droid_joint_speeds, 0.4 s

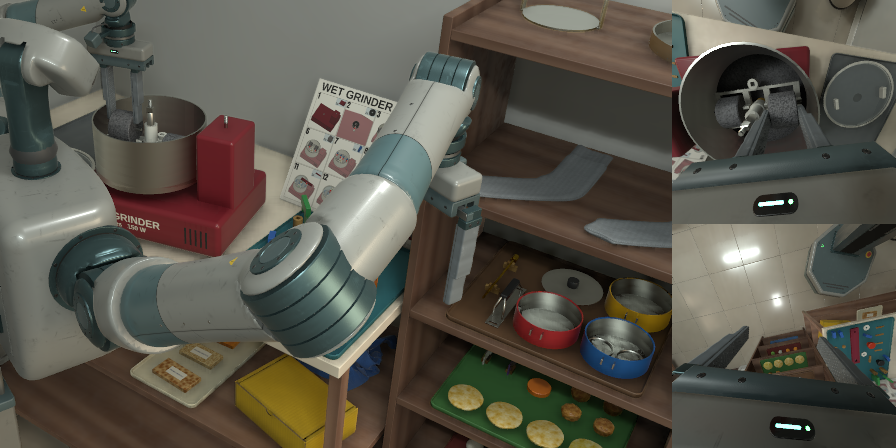R joints -2 122 29 108 -51 102 -149, 400 -450 386, 0 0 -100, 0 100 0, 128. L joints 130 83 -103 123 -71 110 -98, 392 472 232, 0 0 -100, -63 78 0, 50. Torso joints 624. Base. Camera -260 -1080 1012, 54 66 -53, 80 -60 7

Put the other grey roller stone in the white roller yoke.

[0.00, 0.00, 0.00, 0.00, 0.00, 0.00, 0.00, 0.00, -0.12, 0.06, -0.04, 0.07, -0.12, -0.12, -0.02, 0.74, 0.000, 0.000, 0.000, 0.000]
